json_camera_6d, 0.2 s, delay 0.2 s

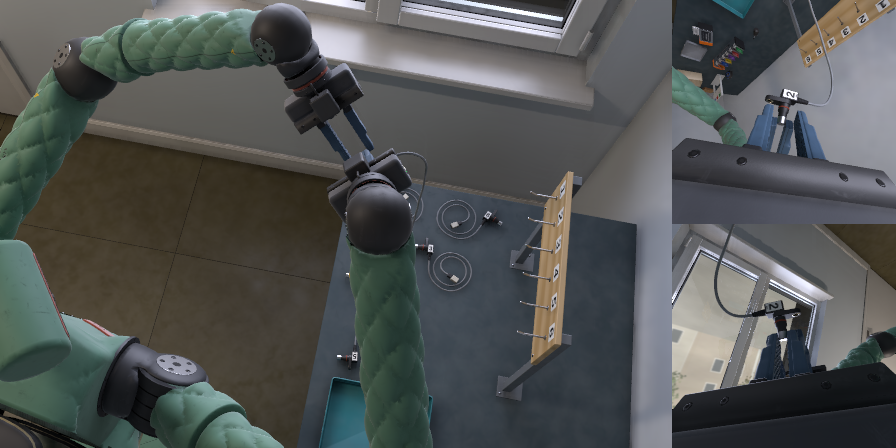R 40 -95 1148, -7 -44 90, -84 50 18, 11. L 32 -116 1164, 53 75 40, 85 -50 -18, 28. Camera 1791, 3 -39 -92
{"right": {"position": [0.040, -0.095, 1.148], "rotation": [0.532, 0.745, 0.403, -0.844, 0.505, 0.181], "gripper": 0.011}, "left": {"position": [0.032, -0.116, 1.164], "rotation": [-0.069, -0.436, 0.897, 0.846, -0.502, -0.179], "gripper": 0.028}}

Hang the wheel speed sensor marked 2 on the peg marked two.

{"right": {"position": [0.069, -0.103, 1.166], "rotation": [0.653, 0.721, 0.231, -0.757, 0.625, 0.190], "gripper": 0.000}, "left": {"position": [-0.012, -0.177, 1.136], "rotation": [-0.068, -0.432, 0.899, 0.846, -0.503, -0.178], "gripper": 0.059}}
